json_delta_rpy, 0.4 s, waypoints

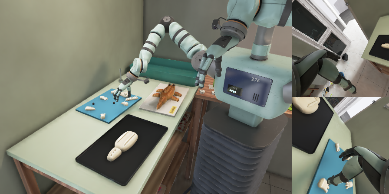R 368 -521 945, -2 -21 -98, 99 -11 0, 64, tips 13 1 105, 18 78 105, 3 77 105. L 467 26 1266, 0 0 -100, -100 0 0, 81, tips 13 10 103, 18 -89 104, 3 -90 105. Base. Camera 936 277 1474, -60 -65 -47, -74 67 2

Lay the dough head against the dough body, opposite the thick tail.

{"right": {"position": {"x": -105.4, "y": -111.5, "z": -7.2}, "rotation": {"roll": 0.4, "pitch": -0.2, "yaw": 24.9}, "thumb": {"thumb_x": 0.4, "thumb_y": -0.4, "thumb_z": -0.1}, "index": {"index_x": 0.0, "index_y": 0.2, "index_z": 0.0}, "middle": {"middle_x": 0.1, "middle_y": -0.1, "middle_z": 0.0}}, "left": {"position": {"x": 0.1, "y": -0.4, "z": -0.1}}}
